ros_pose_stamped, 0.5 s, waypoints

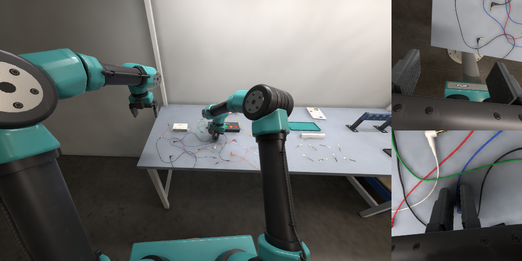R 663 -170 17, -20 8 -98, 38 92 0, 14. L 611 211 266, 0 0 -100, -7 -100 0, 94. Camera 53 -5 657, 73 -4 -68, -5 -100 0
right_pose: {position: {x: 0.6635, y: -0.1699, z: 0.0170}, orientation: {x: -0.194, y: -0.975, z: -0.019, w: 0.106}}
right_gripper: {position: 0.0139}
left_pose: {position: {x: 0.6113, y: 0.2114, z: 0.2661}, orientation: {x: 0.999, y: -0.037, z: 0.000, w: 0.000}}
left_gripper: {position: 0.0940}

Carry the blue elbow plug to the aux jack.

right_pose: {position: {x: 0.6636, y: -0.1697, z: 0.0171}, orientation: {x: -0.197, y: -0.975, z: -0.020, w: 0.105}}
right_gripper: {position: 0.0000}
left_pose: {position: {x: 0.6114, y: 0.2113, z: 0.2662}, orientation: {x: 0.999, y: -0.037, z: 0.000, w: 0.000}}
